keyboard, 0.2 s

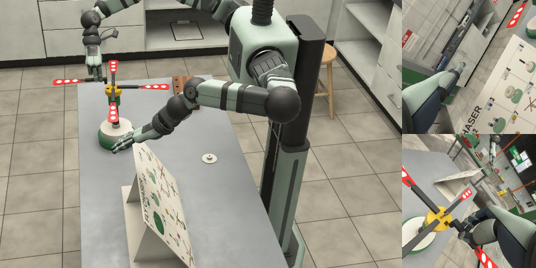R -328 1009 1609, 0 100 0, 14 0 -99, 7, tips 12 28 105, 21 48 106, 6 47 106, -9 36 47. L -121 972 1156, 0 100 -1, 100 0 -6, 25, tips 47 -87 62, 23 -120 82, 3 -129 85, -15 -122 82. Base. Camera 1292, 2 61 79, 100 -4 0

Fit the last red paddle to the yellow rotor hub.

R> f3 x7 L> x1
